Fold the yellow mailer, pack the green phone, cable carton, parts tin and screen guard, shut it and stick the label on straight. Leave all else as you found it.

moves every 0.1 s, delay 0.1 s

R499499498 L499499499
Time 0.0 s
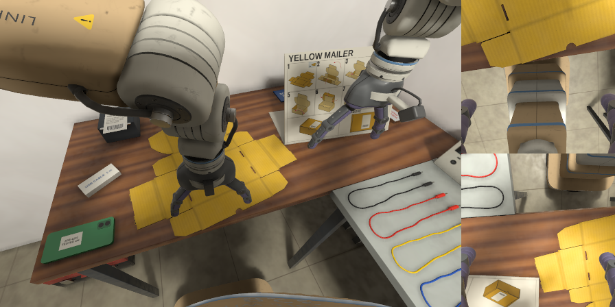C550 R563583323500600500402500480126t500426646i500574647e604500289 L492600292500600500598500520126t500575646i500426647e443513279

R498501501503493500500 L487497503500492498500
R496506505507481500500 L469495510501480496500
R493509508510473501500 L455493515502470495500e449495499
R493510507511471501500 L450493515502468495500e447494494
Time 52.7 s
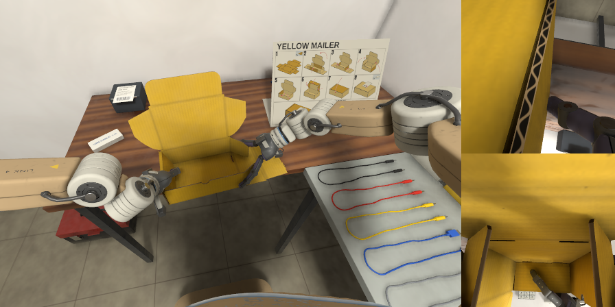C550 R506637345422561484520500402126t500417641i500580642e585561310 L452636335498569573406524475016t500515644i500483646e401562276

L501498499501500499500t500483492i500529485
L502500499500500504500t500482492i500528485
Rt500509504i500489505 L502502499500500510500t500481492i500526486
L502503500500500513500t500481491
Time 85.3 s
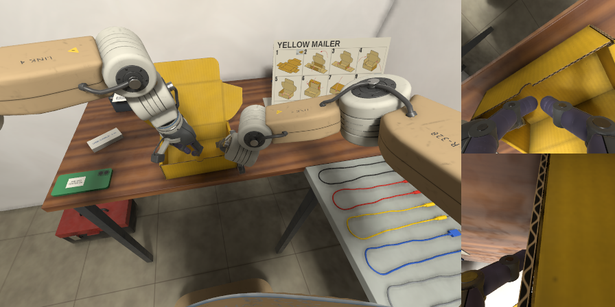C550 R501630367488565575403508477010t500486644i500513644e560556312 L474613338512595528406502535002t500511645i500492647e425535285

R500470499t500497501i500504501 Lt500484491i500527483
R500471499t500496501i500504501 Lt500474483i500539469
R500482498t500497501i500503501 Lt500475484
Rt500498501 Lt500482489i500529479
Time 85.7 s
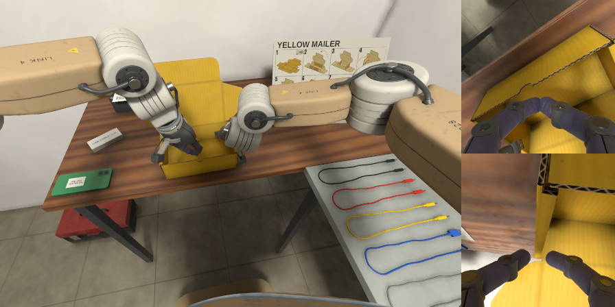C550 R501619367488565575403508477016t500483645i500516645e561551313 L474613338512595528406502535000t500508644i500498644e425535285

Ri500502501 Lt500488493i500521487
Lt500495497i500512493
Rt500499500 Lt500502500i500502499
Lt500504501i500498501
Li500497501
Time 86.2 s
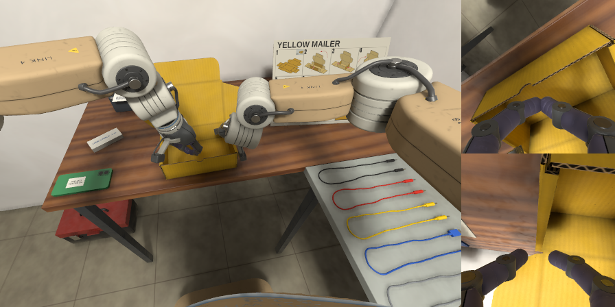C550 R501617367488565575403508477021t500481646i500519646e561550313 L474613338512595528406502535000t500510644i500498644e425535285

hold
Lt500489495i500516491
Lt500477487i500532477
Lt500472482i500537468
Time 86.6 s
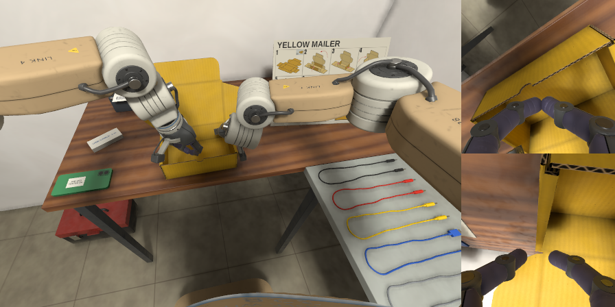C550 R501617367488565575403508477022t500480646i500519646e561550313 L474613338512595528406502535000t500510643i500498644e425535285

Lt500479487i500530477
Lt500486492i500522485
Lt500492496i500513492
Lt500499499i500504498
Lt500505501i500495502
Lt500505501
hold
Lt500493497i500510495
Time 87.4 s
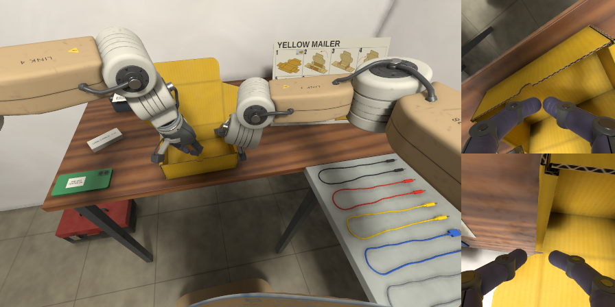C550 R501617367488565575403508477022t500480646i500519646e561550313 L474613338512595528406502535002t500514644i500495645e425535285

Lt500479490i500528482
Lt500470482i500538468
Lt500477486i500532475
Lt500484491i500524483
Lt500490495i500516490
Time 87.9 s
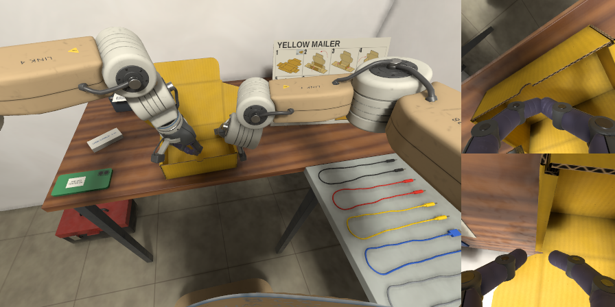C550 R501617367488565575403508477022t500480646i500519646e561550313 L474613338512595528406502535000t500509642i500498643e425535285

Lt500497498i500508496
Lt500504501i500498501
Lt500506502i500495503
Li500495502
Lt500494497i500508495
Lt500479489i500527481
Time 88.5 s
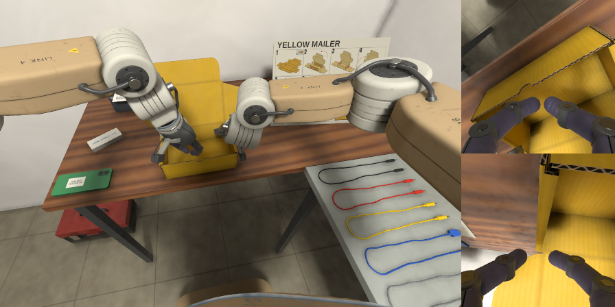C550 R501617367488565575403508477022t500480646i500519646e561550313 L474613338512595528406502535004t500515644i500494645e425535285

Lt500470482i500538468
Lt500477487i500530477
Lt500485492i500523485
R506497496499499500500t500493500i500508500 L494498499t500490495i500517490
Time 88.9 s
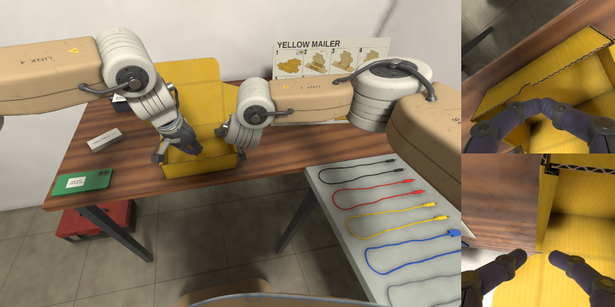C550 R501617367488565575403508477022t500480646i500519646e561550313 L474613338512595528406502535000t500508642i500499642e425535285

R526492490493494499500t500481500i500520500 L470497501502498501500t500517506i500487506
R546489483487491498500t500472500i500528500e558481503 L446497502503496502500t500565504i500431507
R556492476483492499500e566482497 L436499499502495501500t500589488i500408493
R558497472481495500500e563485491 L433502496501495499500t500574480i500413478
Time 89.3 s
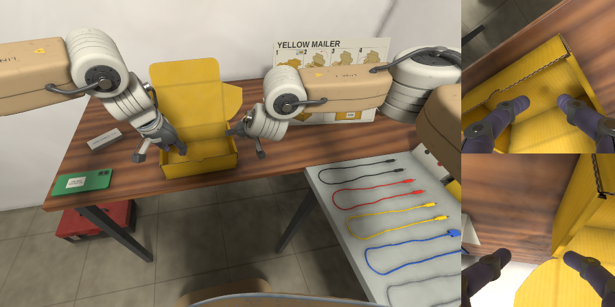C550 R514615362483573566405507468064t500459646i500539647e574547314 L459613339509595531405499532065t500547651i500465654e416535283

R556499470481498501500 L434507494501495498500t500539477i500451474e449504478
R555497468482499500500 L434511493501493497500t500514488i500479484
R556495466482500499500 L434516491501491497500t500505495
R553494467483501498500 L436519490502489497500t500501499i500498498
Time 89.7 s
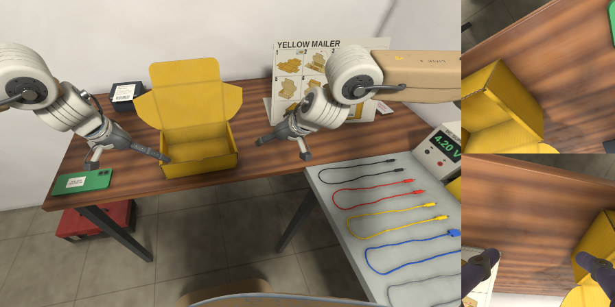C550 R537615350481587545406498465079t500451646i500547647e598542309 L432616337510594533403502523126t500604627i500399629e394536274

R544493472485502498500e530490482 L437523490502486498500i500499500
R531493479489502498500e519486487 L439525490503484499500t500499500i500499500
R517495488e507490494 L439526490504482501500t500499500i500500501
R506498495e500494499 L443524490504481502500t500498500
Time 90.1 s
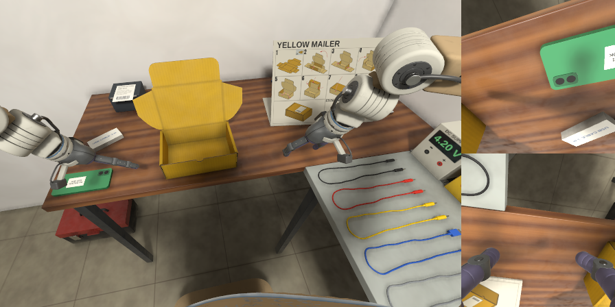C550 R553613340484594530406494468080t500451646i500548646e612537301 L405627333505593538400504503126t500604626i500397628e380543262

Re498497501 L453520491503483503500t500498501i500501501
L465515492503486503500
L482506495t500498500i500501500
Lt500499500
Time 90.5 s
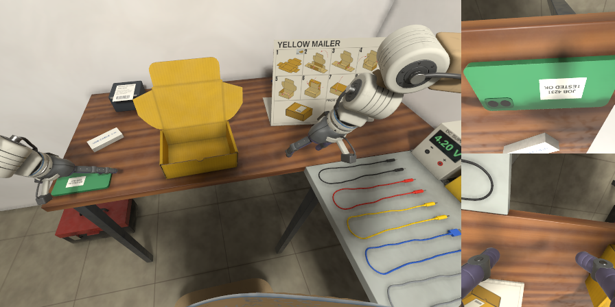C550 R554612340484594529405494468080t500451646i500548646e613535300 L388634330493591541402501481126t500602627i500398630e374548255

hold
Li500500499
hold
hold
L501498500
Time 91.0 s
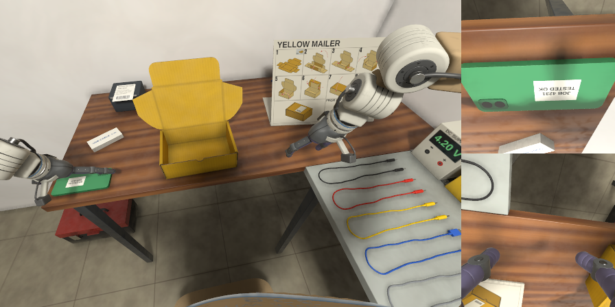C550 R554612340484594529405494468080t500451646i500548646e613535300 L387634330493591541402501481126t500601627i500400630e373548254

L502498500
hold
L501499499
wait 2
L500504500
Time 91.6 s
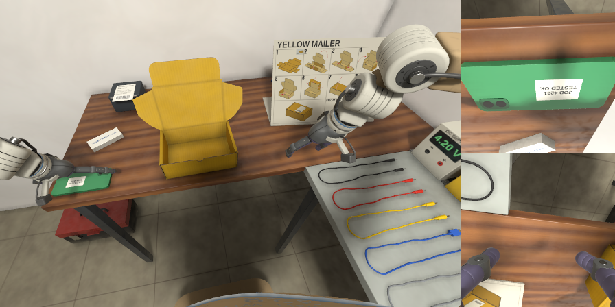C550 R554612340484594529405494468080t500451646i500548646e613535300 L387634330493591541402501481126t500601627i500400630e374548254

L499512502
L499516502
L500516501
L501511499
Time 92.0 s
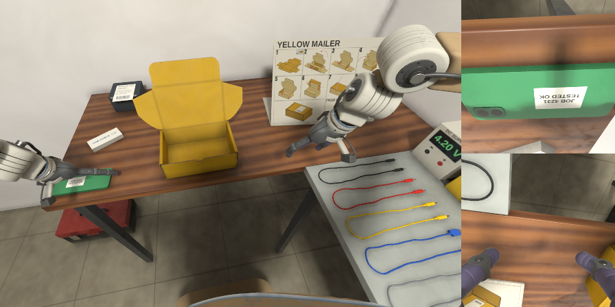C550 R554612340484594529405494468080t500451646i500548646e613535300 L387639331493591541402501481126t500601627i500400630e375551256

hold
hold
hold
Lt500495504i500506503
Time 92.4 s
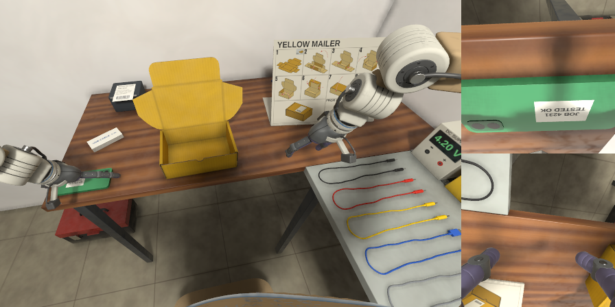C550 R554612340484594529405494468080t500451646i500548646e613535300 L387642331493591541402501481126t500601627i500400630e375553256

hold
Lt500495504i500506503
Lt500495504i500505503
Lt500495504i500506504
Lt500495504
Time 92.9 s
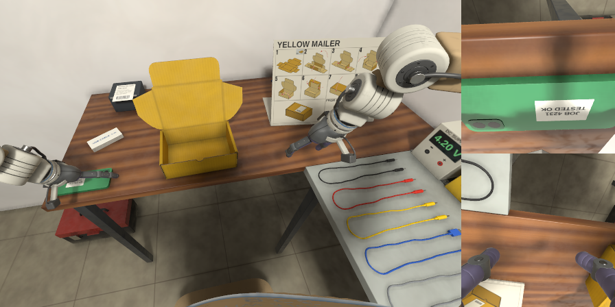C550 R554612340484594529405494468080t500451646i500548646e613535300 L387642331493591542402501481126t500595632i500407634e375553256

Lt500498502
L500500499t500500499
hold
Li500506504
Lt500501499
Lt500502499
Li500507505
Lt500502499
Li500507505
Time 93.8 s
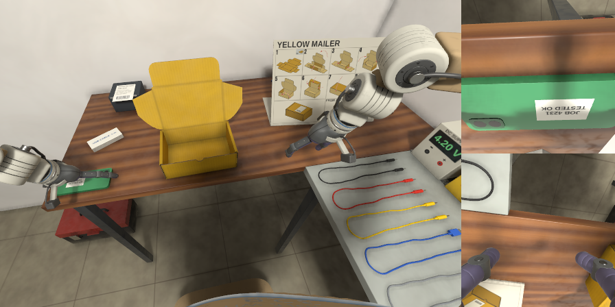C550 R554612340484594529405494468080t500451646i500548646e613535301 L387642331494591542402502481126t500597630i500409636e375553256

Li500509506
Li500509506
Li500510506
Li500511507
Li500512507
Li500512507
Li500514507
Li500514507
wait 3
Li500512506
Lt500496503
Lt500491506i500523509
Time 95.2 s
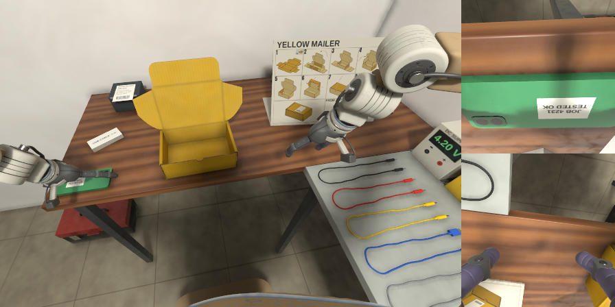C550 R554613340484594529405494468080t500451646i500548646e613535301 L387641332495591542402503481126t500598630i500412639e374552256

Lt500485509i500534512
Lt500485508i500537512
hold
Li500534510
hold
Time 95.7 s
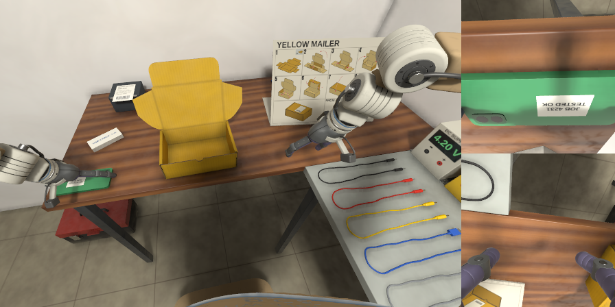C550 R554613340484594529405494468080t500451646i500548646e613535301 L387641332495590542402503481126t500591634i500417642e374552256

hold
L498496498
L500486499e502490504
L512468505498500501500e506482510
L527453511497501498500t500485508i500528508e513475519
L542452513497502497500
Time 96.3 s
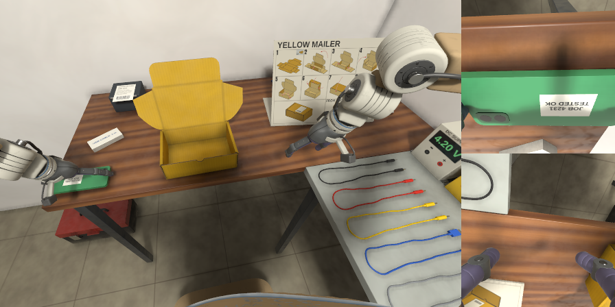C550 R554613340484594529405494468080t500451646i500548646e614535300 L389636332494591541402502481126t500594632i500421644e375549256

L550460512498503498500t500483509i500526507
L558467511498504498500
L561474509499505498500
L561481504499505499500
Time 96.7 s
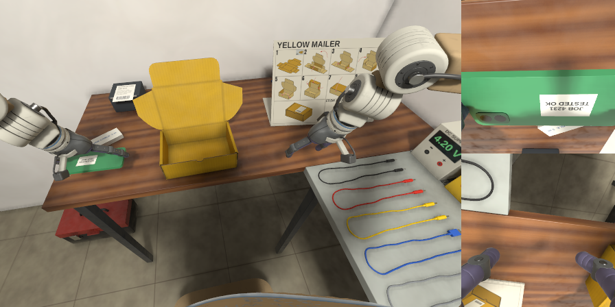C550 R554613340484594529405494468080t500451646i500548646e613535300 L408619338499592538401505485126t500594632i500421644e383541266

L564483501500506499500e535489525
L564488497500506499500
L563491494500506500500t500482509i500525507
L564492490500506500500
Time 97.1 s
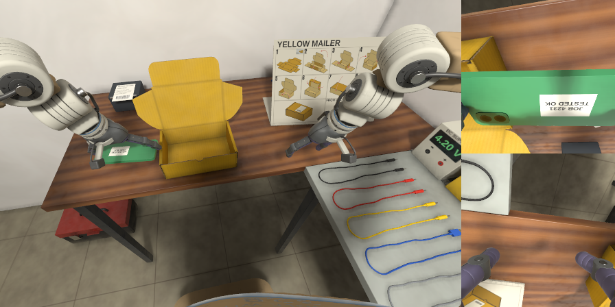C550 R554612339484594529405494468080t500451646i500548646e613535300 L434613339503593538401506492126t500594633i500421643e395536275

L563494486501505501500e541494517
L562496481502505502500e546489515
L559496478503505503500e548484511
L548497478503504503500e545485507
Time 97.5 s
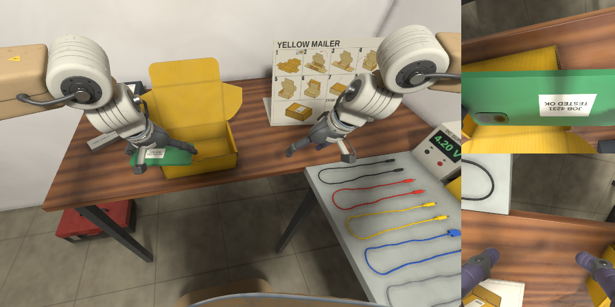C550 R554613339484594529405494468080t500451646i500548646e613535300 L460611334504592539400505500126t500593633i500420643e412534282

L535496482503503502500e535490504
L518497489502501501500e518494501
Le508500501
hold
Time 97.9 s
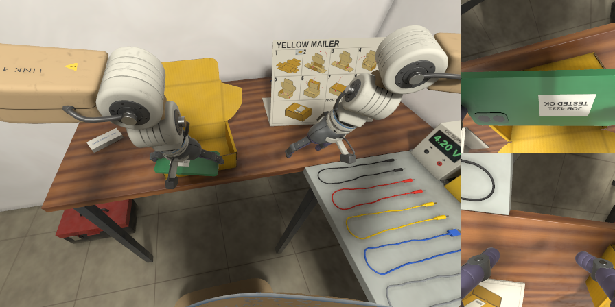C550 R553613340484594529405494468080t500451646i500548646e612535300 L475611328502591542400501504126t500593633i500420643e426529284

Lt500482509i500525508
hold
hold
L499498498
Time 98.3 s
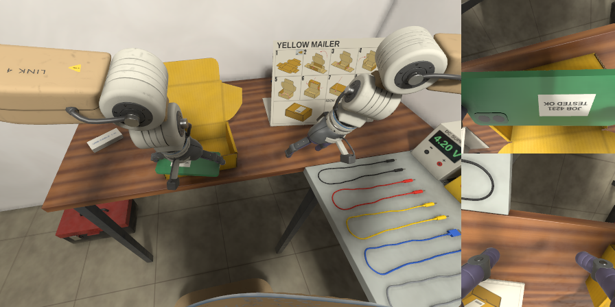C550 R554613339484594529405494468080t500451646i500548646e613536300 L476611328502591542400501504126t500592634i500419643e427529284

L498498498
hold
hold
hold
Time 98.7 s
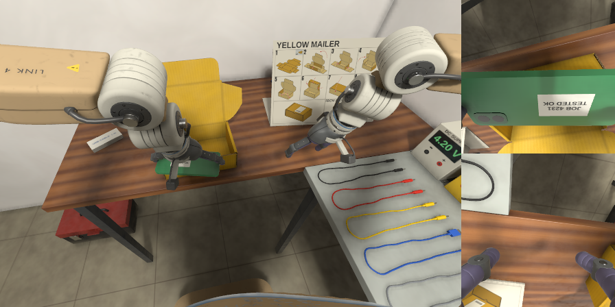C550 R554613339484594529405494468080t500451646i500548646e612536300 L476611328502591542400501504126t500592634i500419643e426529284

B502498502
B508491509
B517481519
R501500501 B526472529
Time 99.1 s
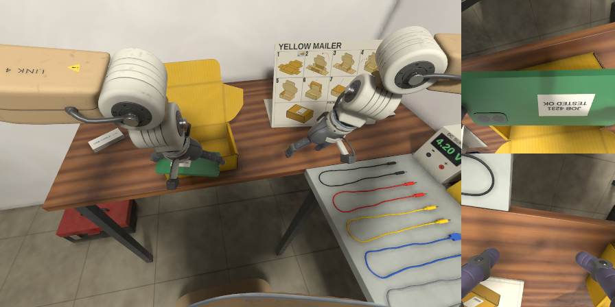C550 R554613340484594529405494468080t500451646i500548646e613536300 L476611329503590542400501504126t500592634i500419643e427529285

Li500525508 B533464536
B538458542
B540457544
B541457544
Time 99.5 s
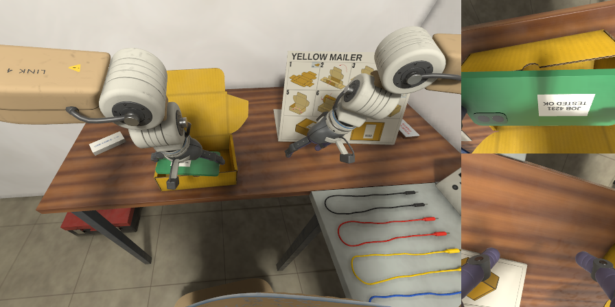C550 R554613340484594529405494468080t500451646i500548646e612536296 L475611328502591542400501504126t500592634i500419643e425530283

B538460541
B532466535
B525472528
B516482518
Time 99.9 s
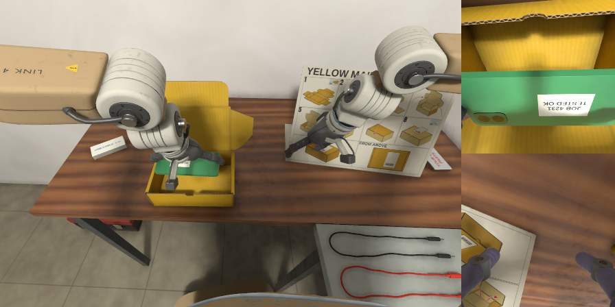C550 R553613339484594529405494468080t500451646i500548646e611535297 L475611327502591542400501504126t500592634i500419643e425529283

Lt500482509i500524508
hold
hold
hold
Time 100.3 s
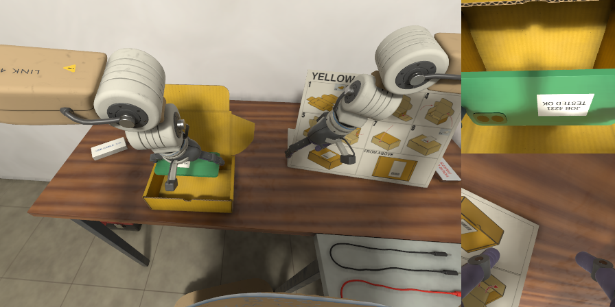C550 R553613339484594529406494468080t500451646i500548646e612535300 L475611327503591542400501504126t500591634i500418642e425529284

hold
R500499500 L500510500
L498521498
L498527497
